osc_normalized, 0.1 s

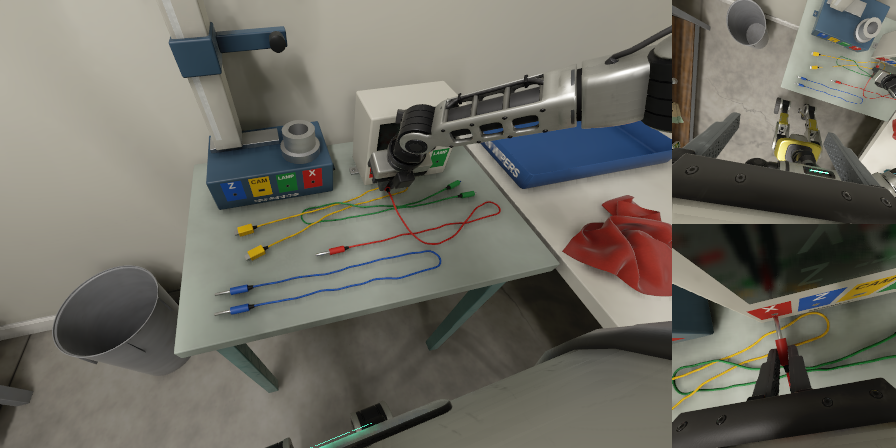R 530 -281 53, 37 -3 -93, -8 -100 0, 12. L 357 189 607, 0 0 -100, 0 -100 0, 110. Base. Head -18 52. Camera 111 -23 515, 59 -19 -79, -31 -95 0

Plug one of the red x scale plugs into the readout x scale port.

[0.012, -0.005, 0.000, 0.000, 0.000, 0.000, 0.99, 0.000, 0.000, 0.000, 0.000, 0.000, 0.000, -1.00, 0.000, 0.000, 0.000, 0.000, 0.000]
